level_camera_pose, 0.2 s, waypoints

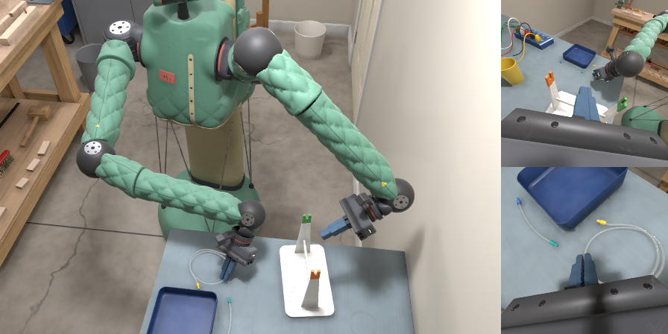R -79 1229 733, -36 81 -46, -79 0 62, 2. L 194 1018 731, -84 49 -23, -23 5 97, 0. Camera 1245, 0 72 69, 100 0 0
R480807433464581454421500562002 L548755433416549477477505597000

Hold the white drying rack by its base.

R480807433464581454421500562000
